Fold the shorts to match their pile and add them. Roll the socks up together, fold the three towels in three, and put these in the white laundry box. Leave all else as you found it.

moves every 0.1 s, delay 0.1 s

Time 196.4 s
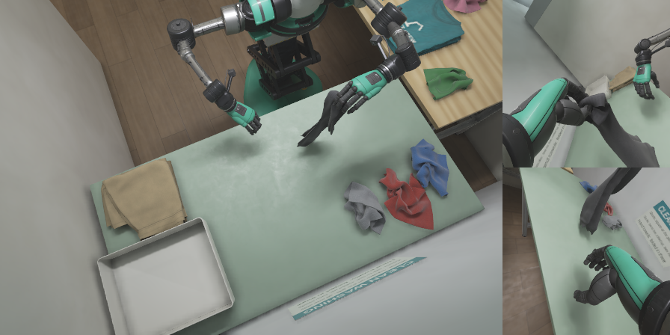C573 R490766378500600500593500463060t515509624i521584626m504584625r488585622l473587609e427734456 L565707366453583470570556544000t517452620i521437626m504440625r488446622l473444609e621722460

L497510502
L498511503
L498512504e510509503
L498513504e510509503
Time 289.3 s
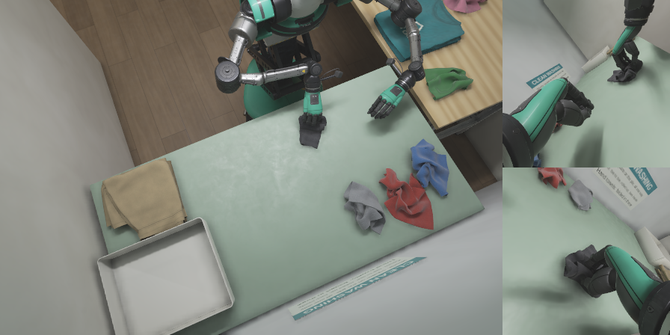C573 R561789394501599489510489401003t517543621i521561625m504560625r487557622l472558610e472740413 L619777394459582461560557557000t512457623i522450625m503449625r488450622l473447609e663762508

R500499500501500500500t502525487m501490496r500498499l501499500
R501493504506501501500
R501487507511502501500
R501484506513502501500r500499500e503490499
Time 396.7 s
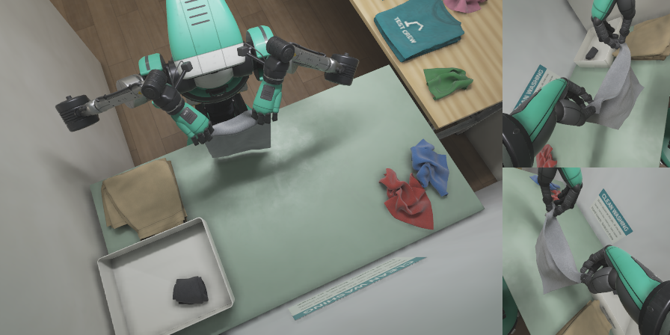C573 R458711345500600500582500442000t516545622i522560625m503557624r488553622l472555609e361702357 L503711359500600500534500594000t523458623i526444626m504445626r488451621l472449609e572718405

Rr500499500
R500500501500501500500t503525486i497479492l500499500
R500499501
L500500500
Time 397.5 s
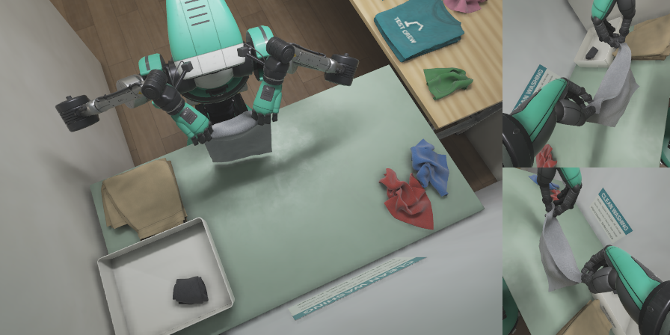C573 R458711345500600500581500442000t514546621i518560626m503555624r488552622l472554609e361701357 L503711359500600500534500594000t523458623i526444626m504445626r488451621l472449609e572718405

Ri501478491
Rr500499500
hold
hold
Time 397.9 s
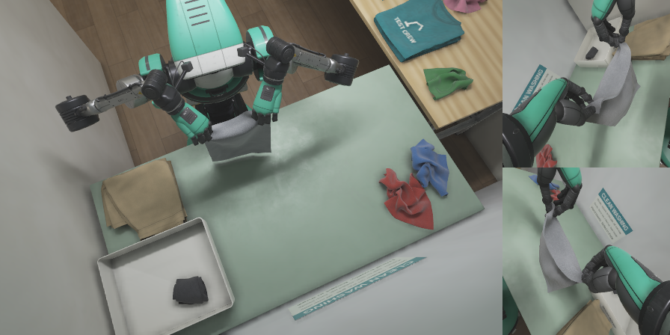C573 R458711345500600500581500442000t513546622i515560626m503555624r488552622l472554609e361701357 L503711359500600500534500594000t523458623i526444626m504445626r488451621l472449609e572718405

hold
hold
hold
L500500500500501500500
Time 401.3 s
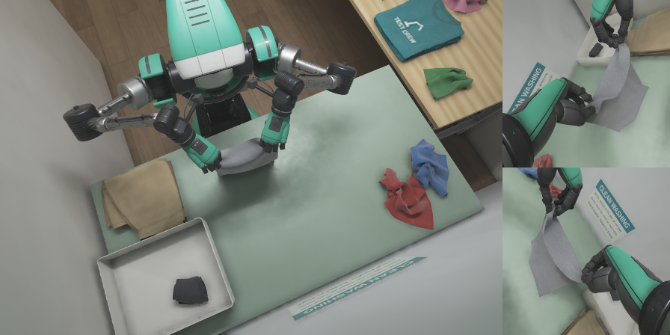C573 R465721324500600500581500442000t514546622i516560626m503555624r488551622l472554609e366705350 L510721338500600500535500594000t523458623i526444626m504445626r488451621l472449609e572725401

R507520478 L507521477
R507521477 L507521477
R507522477 L507522478
R507522478 L507522478
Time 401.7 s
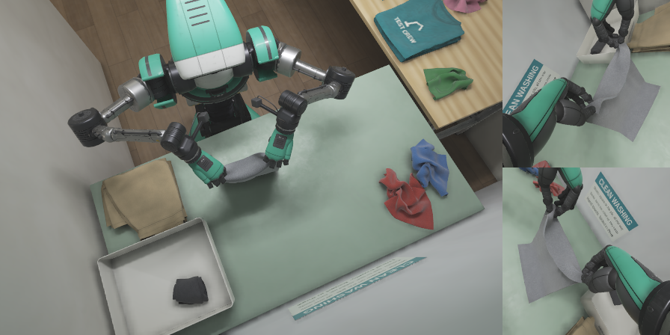C573 R468729316500600500581500442000t514546622i516560626m503555624r488551622l472554609e369708347 L512729330500600500534500594000t523458623i526444626m504445626r488451621l472449609e572730400

R507521478 L507521478e499507498
R507521479 L507521478e499506498
R506520479 L506520479
R506521479 L506520479
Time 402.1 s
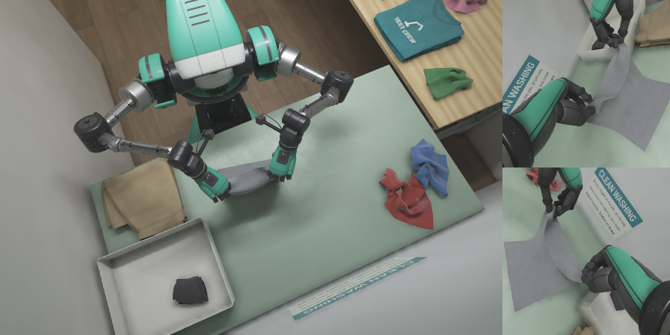C573 R471738306500600500581500442000t514546622i516560626m503555624r488551622l472554609e372712344 L515738320500600500534500594000t523458623i526444626m504445626r488451621l472449609e571733398

R506520479e508506494 L506520479
R507520479e509505494 L507520480
R507520480e510506493 L507520480
R506519480e510507493 L506519480
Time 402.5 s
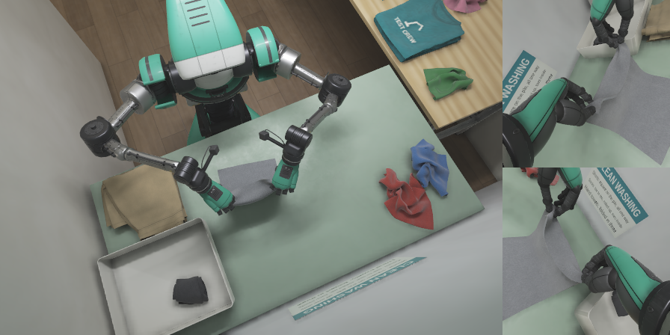C573 R474748296500600500581500442000t514546622i516560626m503555624r488551622l472554609e375715341 L519748310500600500534500594000t523458623i526444626m504445626r488451621l472449609e570737396

R506519480e510508494 L506520480
R506521479e511510493 L506521480
R506519479e512509493 L507518479
R506519480e512508494 L506520480
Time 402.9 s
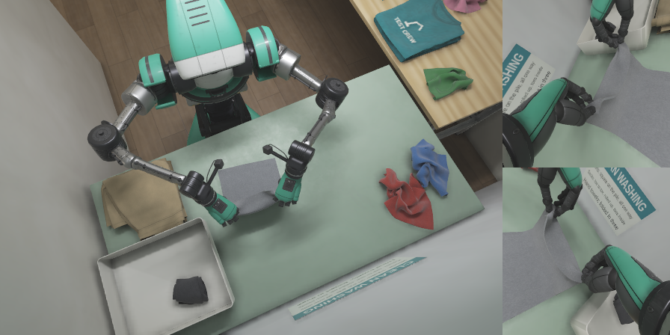C573 R477756288500600500581500442000t514546622i516560626m503555624r488551622l472554609e380718338 L521756302500600500534500594000t523458623i526444626m504445626r488451621l472449609e568740393

R506519480e513508494 L506520480
R507518479 L506518479
R507519479 L507519479
R506519479 L507519479
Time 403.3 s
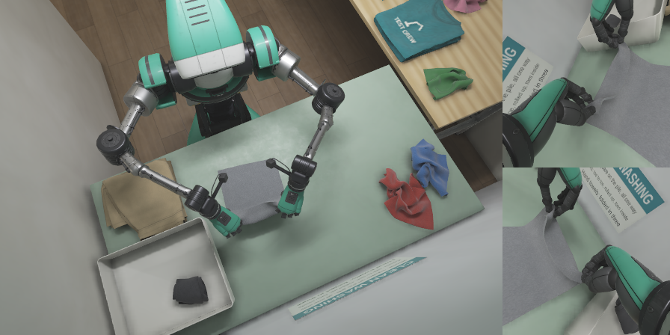C573 R479764279500600500581500442000t514546622i516560626m503555624r488551622l472554609e386722336 L524764293500600500534500594000t523458623i526444626m504445626r488451621l472449609e565742389

R506519479 L506519479
R506517480 L506517481500500500500
R504510487 L504511488
hold
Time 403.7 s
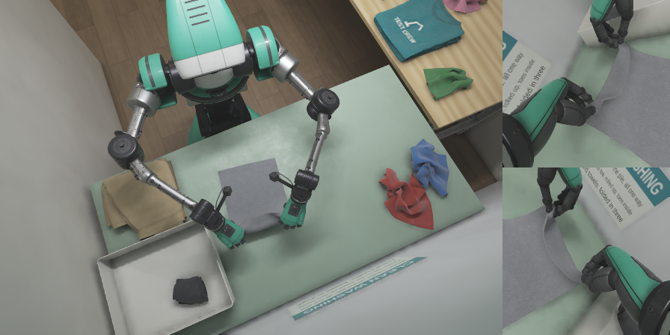C573 R482772271500600501581500442000t514546622i516560626m503555624r488551622l472554609e393726333 L527772285500600500534500594000t523458623i526444626m504445626r488451621l472449609e560745385

R500499501
R500499501499500500500
hold
R500500500
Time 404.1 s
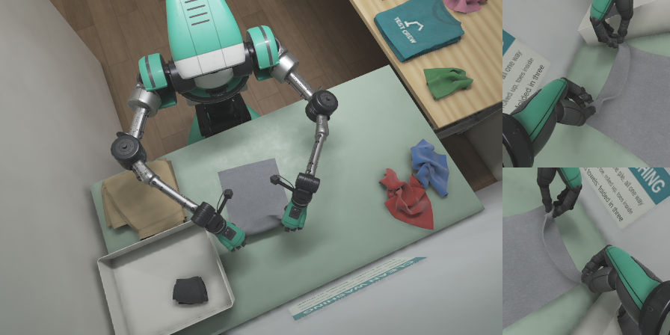C573 R482773270500600500581500442000t514546622i516560626m503555624r488551622l472554609e394727333 L527773284500600500534500594000t523458623i526444626m504445626r488451621l472449609e559745384

hold
R500499500
R500499500
hold
hold
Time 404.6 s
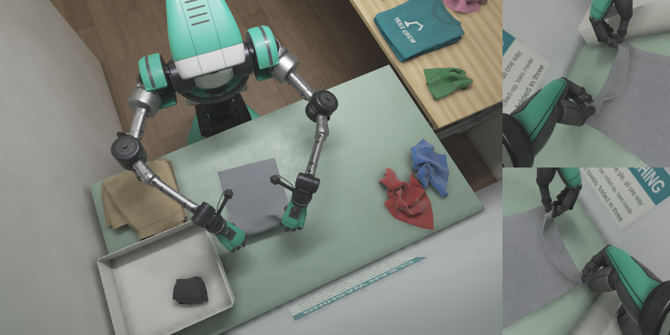C573 R483773269500600500581500442000t514546622i516560626m503555624r488551622l472554609e394727333 L527773284500600500534500594000t523458623i526444626m504445626r488451621l472449609e559745384

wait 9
R499500502 L499500501
R498501510 L498500507
R496501519500501500500e485495503 L498501514500501500500
R495502524e482494504 L497502518500502500500
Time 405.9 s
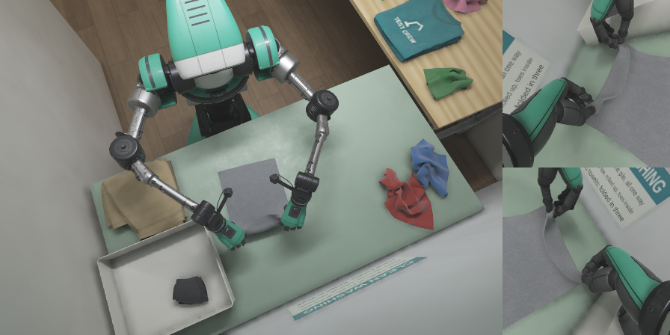C573 R482774272500600500581500442000t514546622i516560626m503555624r488551622l472554609e393727333 L527774285500600500534500594000t523458623i526444626m504445626r488451621l472449609e560745385

R495503524500501500500e484494504 L497502518
R496504521 L497504517499502501500
R496505518500500499500 L497505517498502501500
R496506517499499498500 L496506517
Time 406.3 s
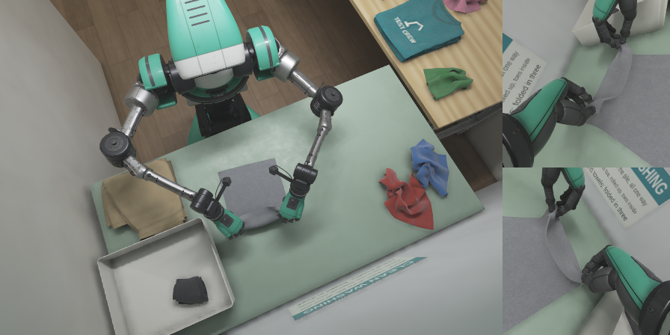C573 R480775281500600499580499441000t514546622i516560626m503555624r488551622l472554609e385725335 L526775292500600499537501593000t523458623i526444626m504445625r488451621l472449609e565747390

R496507517499499498500 L496506517498501501500
R496508517499499498500 L496508517498501501500e511503516
R496510517499499498500 L497510517498502501500
R496512518499499498500 L496511518498502501500
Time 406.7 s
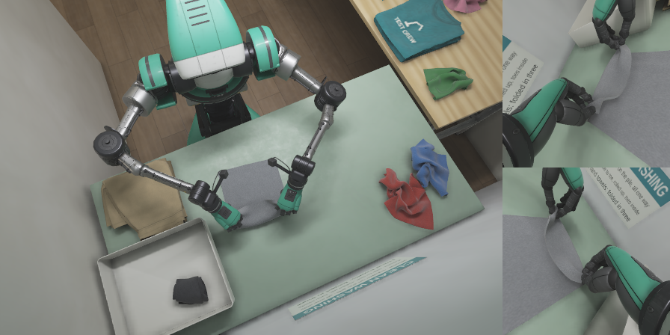C573 R479778287504600497581496442000t514546622i516560626m503555624r488551622l472554609e379726337 L524778299499600496538504592000t523458623i526444626m504445625r488451621l472449609e569750397

R494514519499500497500 L496513519497502502500
R495515519499500497500 L496515519497502502500
R495515517498500497500 L496515518497502502500
R496514514e491503504 L497514515498502501500
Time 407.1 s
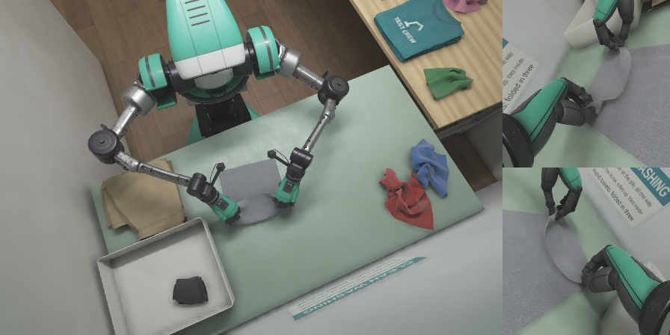C573 R477784295507600495581491442000t514546622i516560626m503555624r488551622l472554609e373728339 L522784306497600492540509591000t523458623i527444626m504445625r488451621l472449609e573752405

R496513512499500499500e494502503 L498513512499502501500
R498511509500500499500 L498511509499502501500
R498509507499500499500 L498509507t497471485i493519492
R498505505t504516492i504484494m501497499r500504500l500503500 L499506505t495480491i494514494m500505497r499496501l500496500
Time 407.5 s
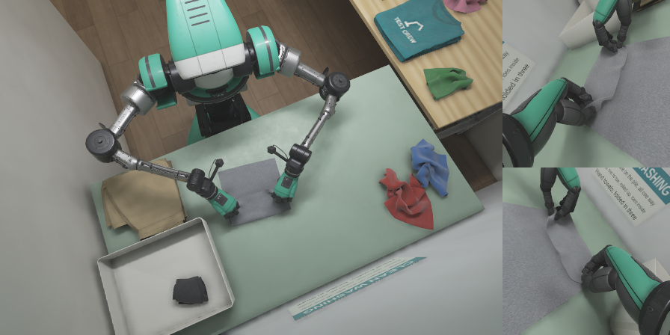C573 R475789299509599494581489442000t514546622i516560626m503555624r488551622l472554609e370730340 L521789311495599489543512590000t523458623i526443626m504445625r488451621l472449609e575754410

R498502502t502498500i504495498m501505501r500508500l499507500 L500502503500501500500t494499498i496502497m500496499r499489501l499491500
R499501501t500484502i503504499m501510501r500513500l500509500 Lt494513501i500494499m500489500r500485500l500484500
R499501501t499482502i501505499m500510501r500511500l500508500 L501500501t494515502i499493500m500489501l500488500
R499500501t499482502i501507500m500508501l501507500 L501500501t495515502i500493500m500492501r500493500l500493500
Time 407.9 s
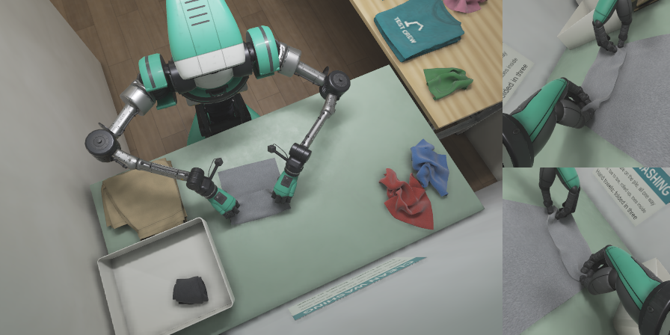C573 R475790300510599493581488442003t516542622i521560625m504559624r488559621l472561609e369731341 L521790312495599489543512589005t519461623i521440625m504441625r487441622l472440609e576755412

R498499501t500492501i500504500m500503500 L501499502t498506501i500497500m500497500l501498500
R498499501i500501500m500500501 L501499502t500501500m501500500r500499500
Rt500495500i500502500m500502500r500503500l500504500 Lt501501500i500498500m500499500r500497500l501497500
R499500501t499489500i500508500m500508500r500509500l500509500 L501500502t501506500i500492500m500493500r500492500l500491500
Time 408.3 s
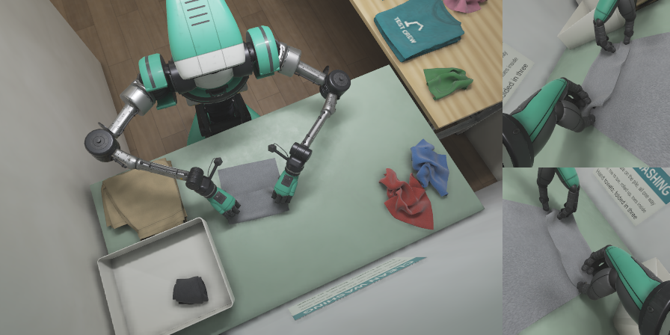C573 R474790300510599493581488442025t515527624i521566625m504566626r487566621l473567609e368731341 L522790313495599489543512589024t515473624i521434625m504434625r487434622l473432609e576754412

R498499502t499486500i500509500m500509499r500509500l500510500 L501499502t500508500i500491500m500491500r500491500l500490500
R497499502t500488500m500506500 L501499503t500507500r500493500
R498499502t500492500 L500498502
R499499502t500496500 L500498502
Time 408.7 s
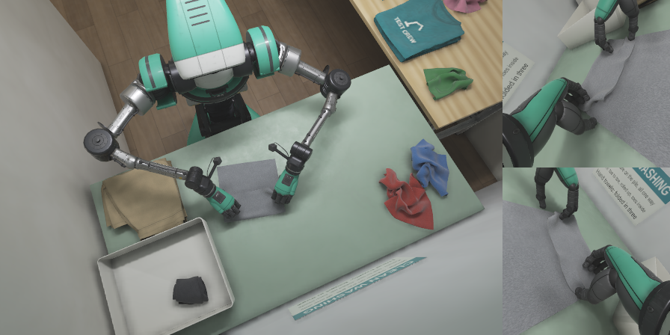C573 R474790301509599493581488442045t515515624i521575625m504575625r487575622l472577609e368731342 L522790313495599489543512589040t515480624i521425625m504425625r487425622l473423609e576754413

R499497501t500496500i500503500m500503500r500503500l500503500 L501496501t500502500i500499500m500498500r500498500l500499500
R499490500 L501490501t500503500i500497500m500497500r500497500l500497500
R500483500t500498500 L500483501
R500479501t500503500m500501500r500501500 L500480501
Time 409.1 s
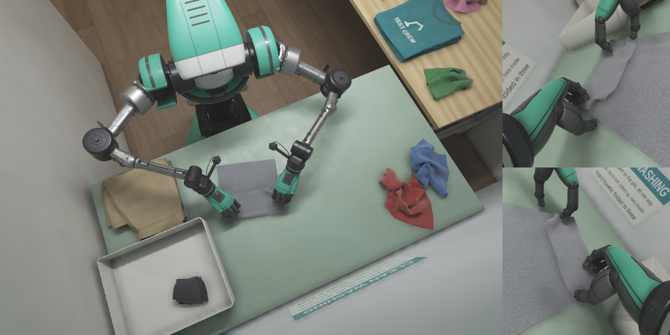C573 R473787301510599493581488442053t515510624i521578625m504578625r487578621l472580609e367730342 L522787314495599489543512589046t515484624i521423625m504422625r487422622l473420609e577754414

R499481501t500505500 L500481501
R499488503 L499488503
R499496507501500501500t500503500 L498495506501500499500
R498500513502499501500e498496502 L497500512502500499500
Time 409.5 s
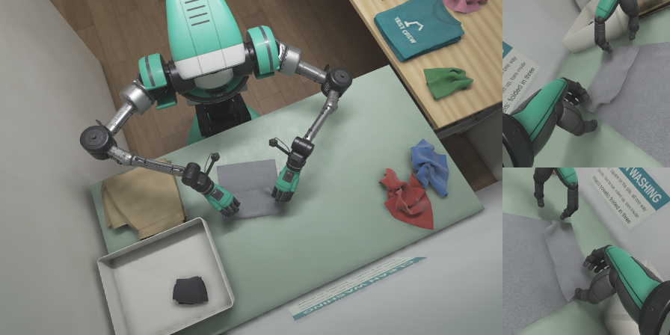C573 R473781302509599493581488442049t515514624i521578625m504578625r487578621l472581609e366728343 L522781315495599490543512589047t515484624i521422625m504422625r487421622l473419609e577752413

R496500518502499501500 L496500518502501499500
R494500525501499502500 L494500525
R493500531 L493500531501501499500e507492520
R492501536501500502500 L492502536502500499500
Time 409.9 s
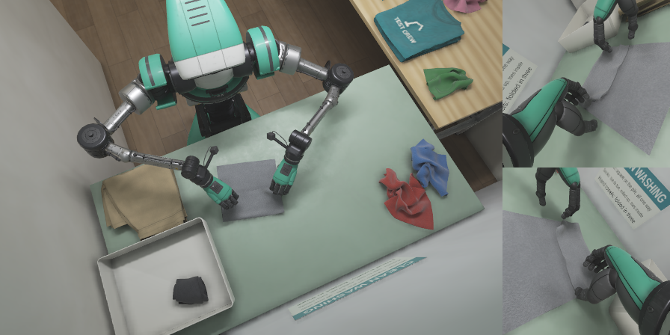C573 R471782310507600495582491443048t515515624i521578625m504578625r487579621l472581609e364727344 L520781323496600491544509589047t515484624i521422625m504422625r487421622l473419609e578751417

R492502541 L491503540502500499500
R491504545502499502500 L490504544502501499500
R490504544e488500509 L490504544502501500500
R493502529 L493502529502501500500
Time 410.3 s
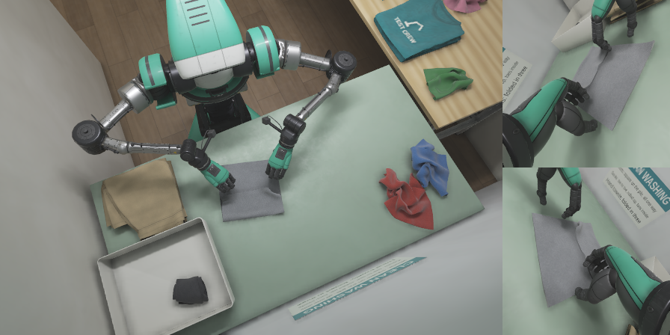C573 R467783327505600496582494443048t515515624i521578625m504578625r487579621l472581609e359728348 L516783340498600493545507589047t515484624i521422625m504422625r487421622l473419609e581747428

R498500512 L497501512
L500500501501500500500
hold
hold
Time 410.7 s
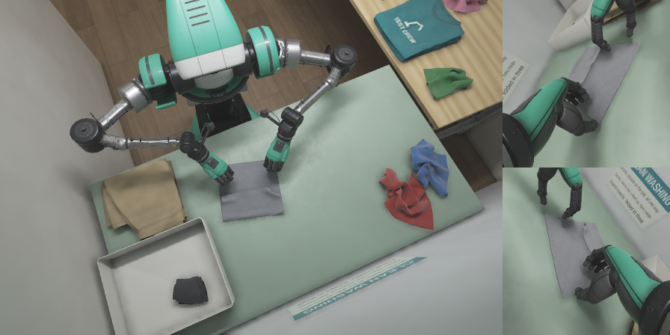C573 R466783332505600497582494443048t515515624i521578625m504578625r487579621l472581609e357728349 L515783345497600495545506589047t515484624i521422625m504422625r487421622l473419609e582746433

hold
hold
L500500480t500494500i500505500m500505500r500505500l500504500
L500500462501501500500
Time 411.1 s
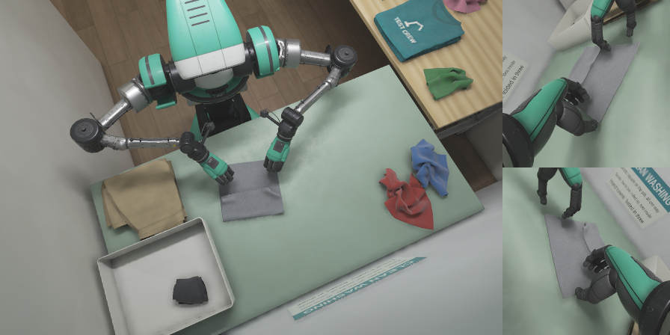C573 R466783332505600497582494444048t515515624i521578625m504578625r487579621l472581609e357728349 L515783344498600495545506589047t515484624i521422625m504422625r487421622l473419609e582746433

L500500455501502499500i500505500m500505500r500505500l500504500e491510458
L501500459501502499500t501492499i500503500l500503500
L501498465t500499500i500501500l500501500
L501499470500501499500t500496499i500502500m500502500r500501500l500502500
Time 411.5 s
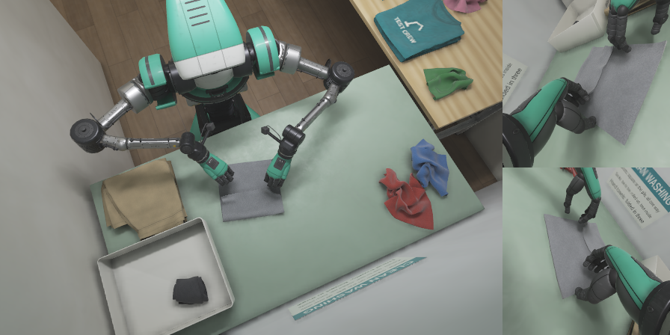C573 R466783332505600497582494444048t515515624i521578625m504578625r487579621l472581609e357728349 L515783327498600497547503588033t515476624i521428625m504428625r487427622l473425609e579750418

L502502474t499502500i500501500m500501500
L502506478500500500500t500502500
L502510483
L501513488i500499500r500501500l500501500
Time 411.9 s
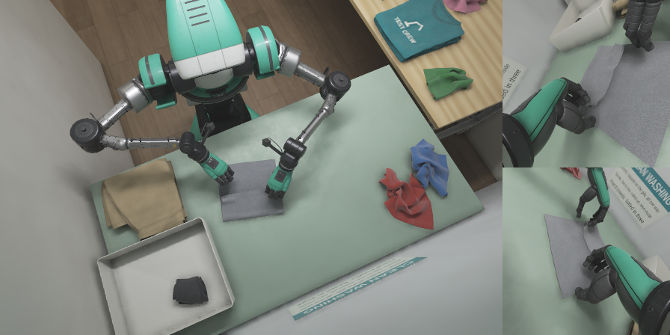C573 R466783332505600497582494444048t515515624i521578625m504578625r487579621l472581609e357728349 L516785317498600498548503588033t515477624i521429625m504429625r487428622l473426609e575752409

L500515494t500496500i500502500m500501500
L500515498t500499500i500502500m500502500r500502500l500502500
L500509501t500494500i500507500m500508500r500507500l500507500
L500503501499500500500i500505500m500505500r500506500l500506500
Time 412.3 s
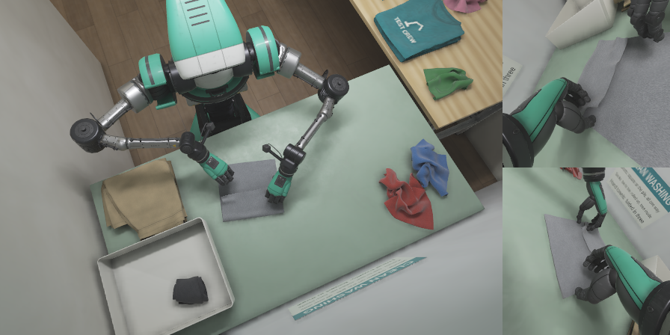C573 R466783332505600497582494444048t515515624i521578625m504578625r487579621l472581609e357728349 L516791314498600498548503588029t515475624i521431625m504431625r487430622l473428609e574754407

Lt501488498i500505499m500502499r500505500l500505500
Lt500500501i500501500m500502500
R500500500 Lt499498500i500504500m500504500r500504500l500504500
L500500500499500501500t499500501i500503501
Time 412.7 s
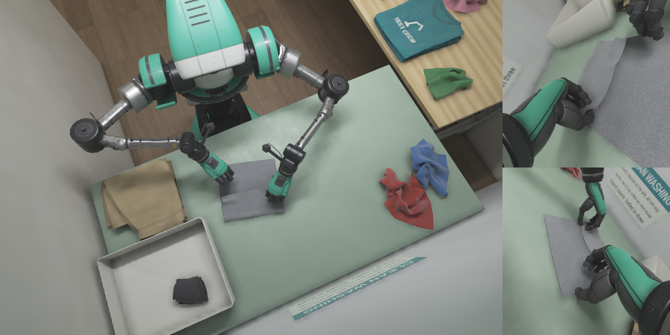C573 R466783332505600497582494444048t515515624i521578625m504578625r487579621l472581609e357728349 L516791315499600497548504588018t516469624i521436625m504435625r487436622l472434609e574755408

Lt500498500i500501500m499500500r500504500l500504500
Lt502485496i500507498m500503499r500504500l500504500
Lt503476491i500512496m500507498r500504500
Lt503471487i499515494m501509497l500502500
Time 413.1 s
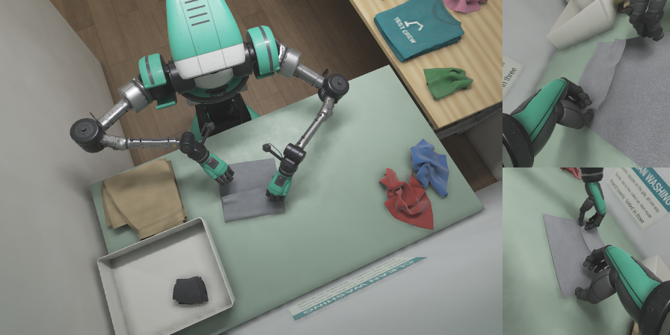C573 R466783332505600497582494444048t515515624i521578625m504578625r487579621l472581609e357728349 L516791315498600496548505588006t516461623i521441625m504439624r487441622l472439609e574755409

Lt503475487i499515494m500508497r500502500l500502500
Lt503475487i499515494r500502500
Li499516494l500502500
Lt504475487m501508497r500502500
hold
L500499500502500499500t504474487i500517493r500502500l500501500
L500497499507500496500i500518493m500508497
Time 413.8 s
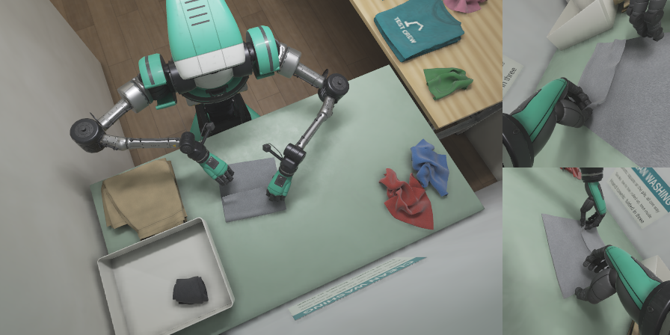C573 R466783332505600497582494444048t515515624i521578625m504578625r487579621l472581609e357728349 L516791315498600496548505588001t515458622i520441625m504442624r487444622l472443609e574755409

L499494498511500494500l500501500
L498490497512500493500t504474486m500509497r501502499
L498490497512500493500l500501500
L499491497512500492500t504473486r500502499
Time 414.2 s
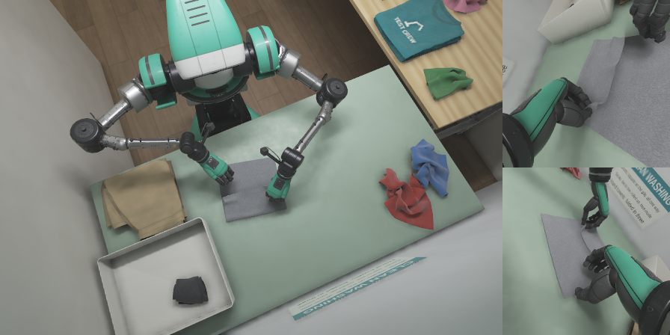C573 R466783332505600497582494444048t515515624i521578625m504578625r487579621l472581609e357728349 L516789314504600509548491587001t515457622i520441625m504442624r487445622l472444609e571753401

L500494499513500492500i500519493
L500497501514500492500
L501500503515500492500m501509496r500502500l501501500
L502501504515500491500t504471485
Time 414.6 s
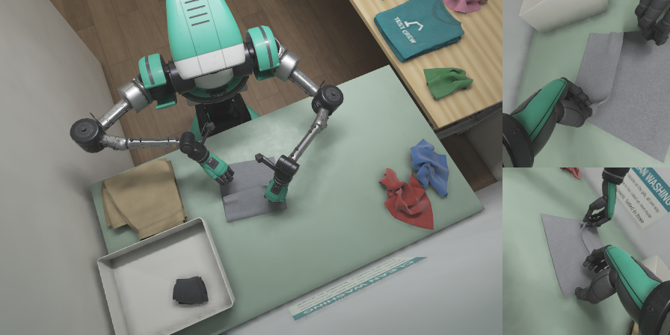C573 R466783332505600497582494444048t515515624i521578625m504578625r487579621l472581609e357728349 L516786315515595527546469584001t515458622i520442625m504443624r487446622l472444609e565749392

L502500504511500493500t504475487i500516493m501507497r501500500l500499500
L501499503504500497500t501491495i500505497m500499499r500493500l499493500
L501499502499500501500t500510501i500493500m500491501r500486500l500490500e504497503
L501499502497500502500t499517502i499489501m500489501r500490499l500487500
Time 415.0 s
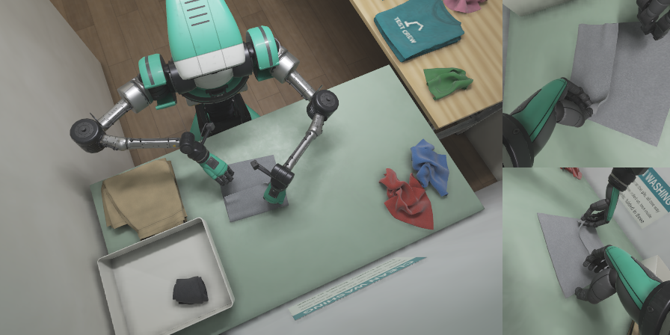C573 R466783332505600497582494444048t515515624i521578625m504578625r487579621l472581609e357728349 L517786317523589541542453578002t516459623i522442625m504442625r487444622l472443609e561747386

L501499501496500502500t499518502i500489501m500490501r500491500l500490500
L500499501496500502500t500511501i500494500m500495500l500493500
L501499501496500502500t500503500m500499500
L500499501496500502500
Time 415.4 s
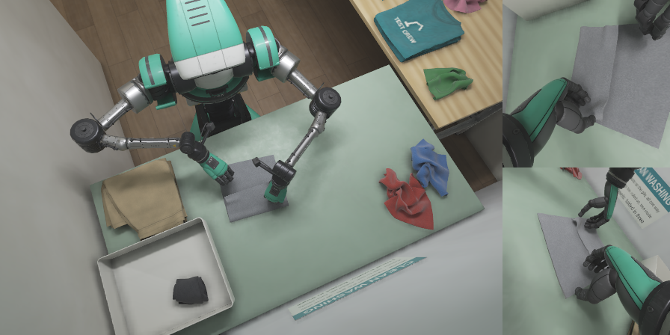C573 R466783332505600497582494444048t515515624i521578625m504578625r487579621l472581609e357728349 L518786317520591537543458580029t515475624i521431626m504431626r487432622l472430609e563746388

L500499501496500502500
L501498501497500502500
L502495502495500504500t500505500i500495500m500494500r500494500l500494500
L502489504491500505500t500507500i500493500m500493500r500493500l500493500
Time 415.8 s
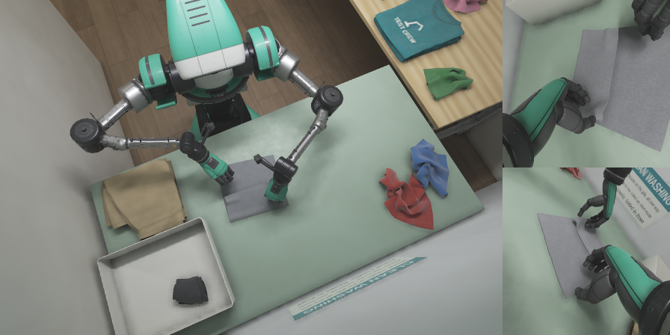C573 R466783332505600497582494444048t515515624i521578625m504578625r487579621l472581609e357728349 L518786317518593531545464582030t515476624i521430625m504431626r487431622l472428609e565747391

L503485506489500506500
L503483507488500507500t500503500i500498500
L503488511489501507500t500503500i500498500m500497500r500497500l500497500
L501494516490502506500l500498500
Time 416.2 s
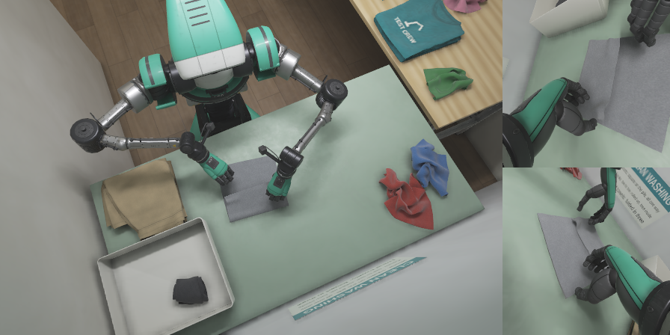C573 R466783332505600497582494444048t515515624i521578625m504578625r487579621l472581609e357728349 L518781318510598517547480586043t515482624i521424625m504424626r487424622l472421609e571748399

L498500524491503505500
L495504534492503505500
L492508544493503505500
L490512551493504505500
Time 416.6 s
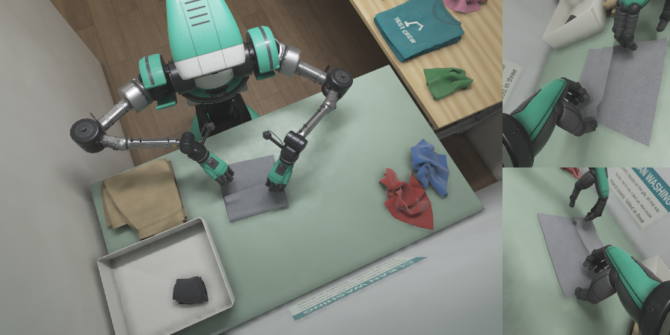C573 R466783332505600497582494444048t515515624i521578625m504578625r487579621l472581609e357728349 L517780327503600503551496586047t515485624i521422625m504421626r487421622l472419610e577749413

L491511543494503504500
L495506523
hold
L500501499
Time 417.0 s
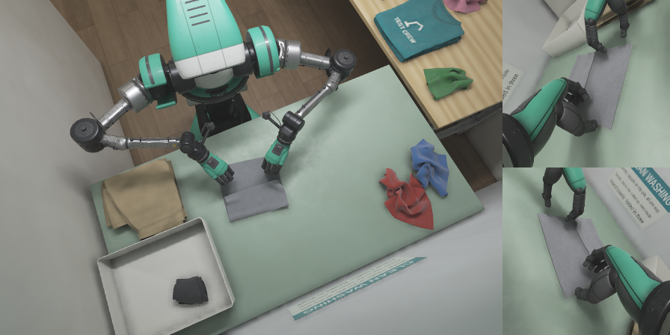C573 R466783332505600497582494444048t515515624i521578625m504578625r487579621l472581609e357728349 L514784343498600494554506584048t515485624i521422625m504421626r487421622l472419610e582748430

hold
hold
R499504504 L499503505500497501500
R498509507500499500500 L499507510500494501500
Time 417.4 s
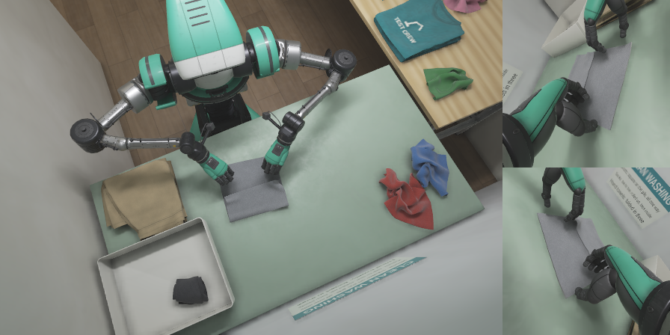C573 R466783332505600497582494444048t515515624i521578625m504578625r487579621l472581609e357728349 L514784343498600495554505584048t515485624i521422625m504421626r487421622l472419610e582748430

R497513507 L499511510500493501500
R498514505 L498513507500493500500
R499517502 L499517503
R500519501t500502500i500498500m500498500r500499500l500498500 L500519501500498500500t500499500m500501500r500502500l500502500e500501502
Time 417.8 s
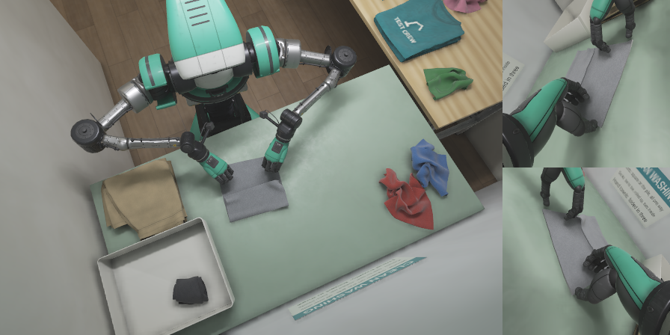C573 R465788334505600497583494444048t515515624i521578625m504578625r487579621l472581609e357730349 L513788346497600495546506589048t515485624i521422625m504421626r487421622l472419610e582748434

R500513500t500506500r500494500l500494500 L500513500t500494500i500502500m500502500
Rt500502500r500498500l500498500 Lt500497500m500503499r500502500l500501500
Rt501508500i500496500m500498500r500495500l500496500 Lt501493500i500503500r500505500l500505500
R501505498500500500500t503521497i500490499m500494499l500497500 Lt503480497i500510499m500506499r500505500
